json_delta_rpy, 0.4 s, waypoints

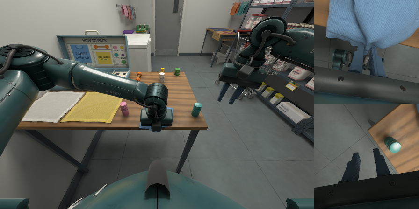R 421 -259 159, -2 5 -100, 41 91 4, 28. L 381 3 24, 18 0 -98, 0 -100 0, 14. Base. Head 0 42. Camera 113 0 408, 74 0 -67, 0 -100 0

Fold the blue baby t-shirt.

{"right": {"position": {"x": 0.0, "y": 0.0, "z": -0.2}}, "left": {"position": {"x": -0.8, "y": 0.5, "z": 1.8}, "rotation": {"roll": 0.0, "pitch": 0.5, "yaw": -0.3}, "grip": 0.21}, "base": {"forward": 0.2, "left": 0.0, "turn_left": 0.0}}
